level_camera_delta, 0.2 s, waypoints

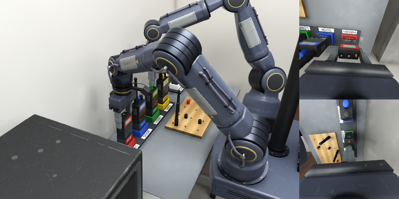R 13 572 1080, -1 100 0, -90 -1 45, 0. L -91 622 877, 0 100 0, -45 0 -89, 59. Base. Camera 763, 0 52 86, 100 -1 0

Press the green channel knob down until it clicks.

R500520500500499499501 L502519500500500500490 B500500500
